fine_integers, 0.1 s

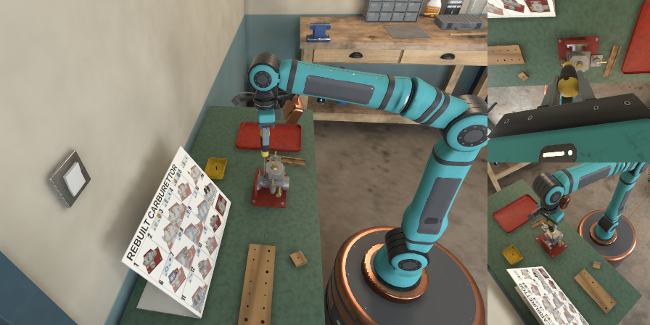R 613 120 285, 0 -1 -100, 45 -89 1, 31. Camera 338 846 871, 33 -67 -66, -91 -41 -4
61286,12013,28535,30506,7206,-49,3093

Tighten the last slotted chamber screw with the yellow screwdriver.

61299,12017,28922,28812,12552,-54,2170
